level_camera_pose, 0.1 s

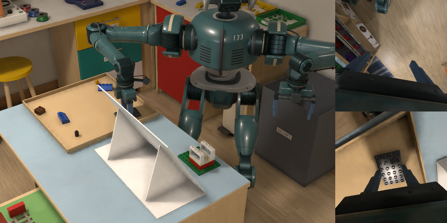R -168 1056 1588, 0 100 0, 43 0 -90, 57. L 445 948 1403, 0 100 0, 98 0 -18, 110. Base. Camera 1079, 0 55 83, 100 0 0
R458764647500600500543500410057 L611737601500600500598500482110 B500500500

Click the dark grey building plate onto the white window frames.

R458764647500600500543500410018
